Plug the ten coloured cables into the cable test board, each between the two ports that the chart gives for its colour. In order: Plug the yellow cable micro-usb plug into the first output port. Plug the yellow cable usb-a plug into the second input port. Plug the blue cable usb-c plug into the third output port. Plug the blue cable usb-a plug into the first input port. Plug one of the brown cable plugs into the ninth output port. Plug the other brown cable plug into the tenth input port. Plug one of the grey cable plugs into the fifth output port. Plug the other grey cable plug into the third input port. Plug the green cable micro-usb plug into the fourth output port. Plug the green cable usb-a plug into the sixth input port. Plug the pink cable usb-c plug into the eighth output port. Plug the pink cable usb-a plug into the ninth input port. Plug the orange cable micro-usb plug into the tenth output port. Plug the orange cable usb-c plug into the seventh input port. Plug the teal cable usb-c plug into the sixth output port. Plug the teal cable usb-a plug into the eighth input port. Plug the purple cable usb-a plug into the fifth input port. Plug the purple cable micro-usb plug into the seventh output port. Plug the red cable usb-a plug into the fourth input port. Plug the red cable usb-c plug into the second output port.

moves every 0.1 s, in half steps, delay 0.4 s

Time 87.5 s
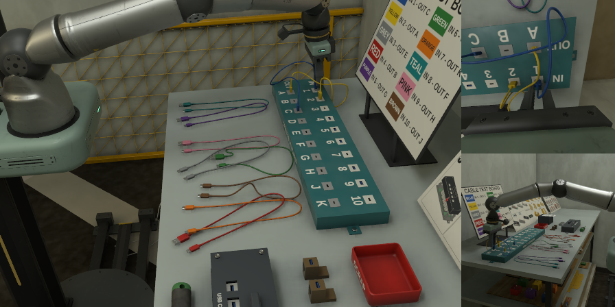C533 R552650561509600500492500600014e474573511

R502520501501500498500
R500524500
R500526500
R500528500
R500530500
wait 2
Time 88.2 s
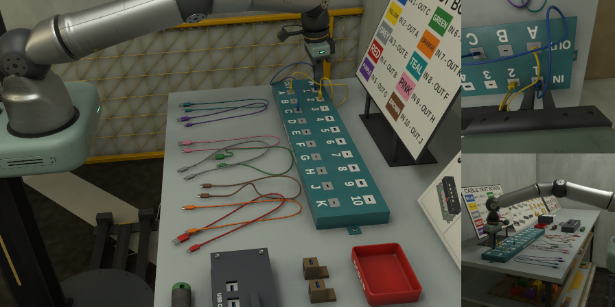C533 R552651561510600501492500600014e474573510

hold
hold
hold
R500522500
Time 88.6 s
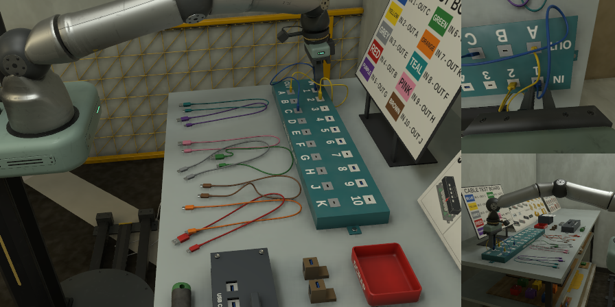C533 R552651561510600501492500600014e474573510

R500514500
R500506500
R500498500
R500496500499500502500
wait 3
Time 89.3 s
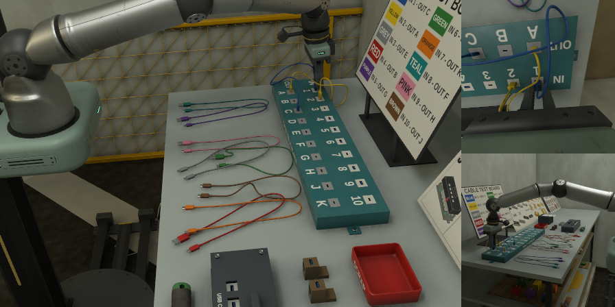C533 R552651561509600501492500600014e474573510

hold
R500498500500500500514
hold
R500500500
R500500500
R500494500
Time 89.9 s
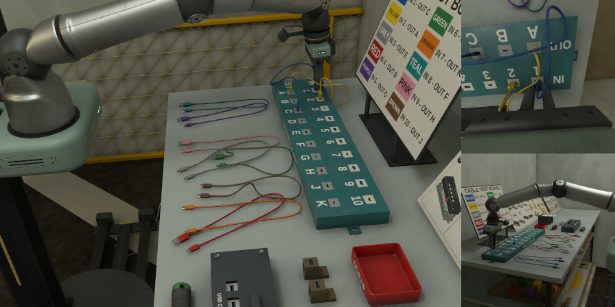C533 R552651561509600501492500600020e474573510

R498482499
R498466499
R497452496500502500500
R494446490502510501500e494474486
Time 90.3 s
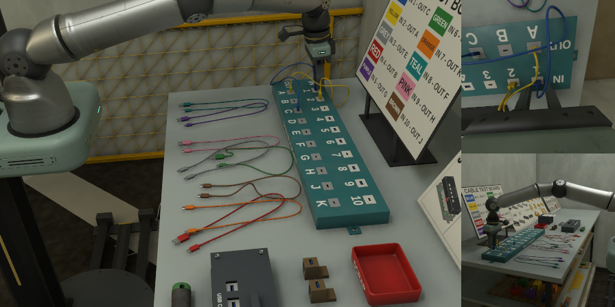C533 R552650561509600501492500600028e474573510

R487446480502520505500
R482454464502538510500
R476462453501554512500
R472470439500564513500
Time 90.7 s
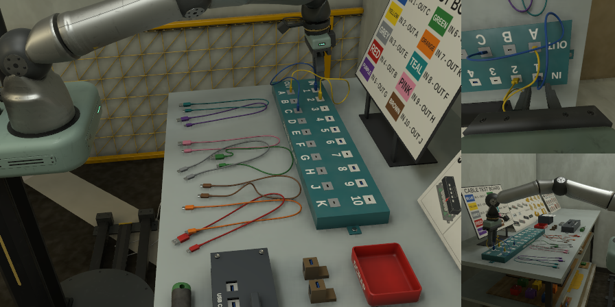C533 R551641560509600501495500600028e473567509

R469476436499570515500
R467476435497574516500
R468476433495574515500
R468480433493572514500e486474464
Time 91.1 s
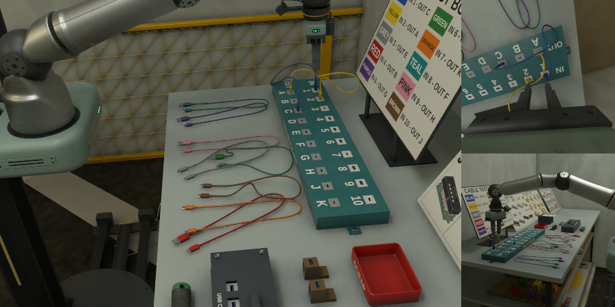C533 R547633552502600500526499597028e470560502

R468484433490572515500e487480467
R469492436488572514500
R469500436486572515500
R468502433484572514500
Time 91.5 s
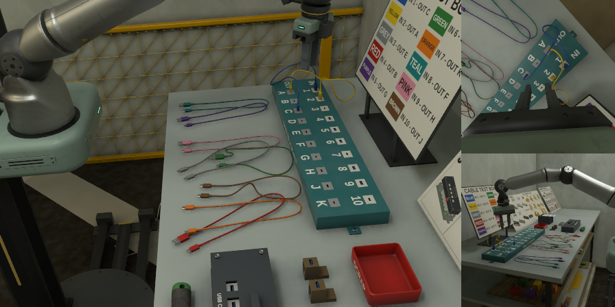C533 R539627536489599499577509563028e467553494

R468504433482570514500
R468504433480570514500
R470506434477570515500
R470506434475570515500
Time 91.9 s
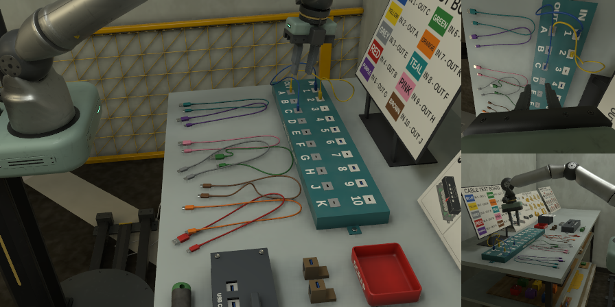C533 R533626521478598499597522512028e464549489

R468504433474568512500
R468504433471568513500e493494483
R467504435471568515500e497500483
R470506434469566514500
